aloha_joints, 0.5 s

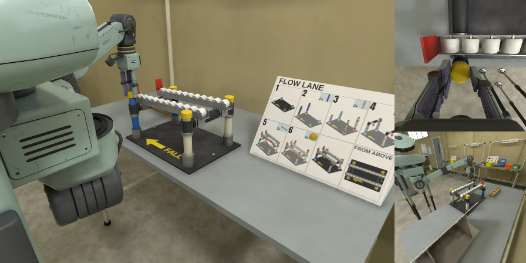R joints -78 105 76 56 -95 -110 21, 636 476 205, 0 0 -100, -3 -100 0, 34. Torso joints 602. Base. Camera 100 -402 485, 65 64 -42, 69 -72 -2
[-1.369, 1.837, 1.323, 0.980, -1.664, -1.919, 0.372, 0.28, 0.602, 0.000, 0.000, 0.000]

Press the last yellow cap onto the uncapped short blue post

[-1.393, 1.810, 1.351, 1.034, -1.671, -1.876, 0.350, 0.01, 0.602, 0.000, 0.000, 0.000]
